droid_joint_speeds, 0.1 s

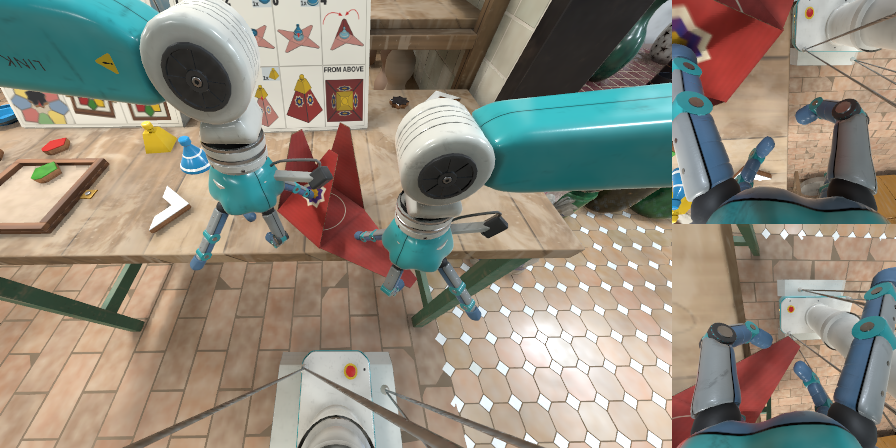R joints 46 27 -81 101 54 -89 -51, 285 -114 827, -11 -12 -99, -71 70 -1, 36, tips 0 -25 111, 96 0 109, 0 25 111, -101 0 103. L joints 57 31 -82 103 -117 84 -50, 336 113 878, -6 8 -100, -70 -71 -2, 36, tips 0 25 111, 96 0 109, 0 -24 111, -93 0 111. Torso joints 577. Base. Head 0 55. Camera 148 0 1161, 57 0 -82, 0 -100 0

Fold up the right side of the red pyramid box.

[0.00, 0.00, 0.00, 0.00, 0.00, 0.00, 0.00, 0.71, 0.000, 0.000, 0.000, 0.000, 0.000, 0.000, 0.000, 0.000, 0.000, 0.000, 0.000, 0.000, -0.16, -0.09, -0.14, -0.27, -0.17, -0.22, -0.11, 0.72, 0.000, 0.000, 0.000, 0.000, 0.000, 0.000, 0.000, 0.000, 0.000, 0.000, 0.000, 0.000, 0.000, 0.000, 0.000, 0.00, 0.00, 0.00]
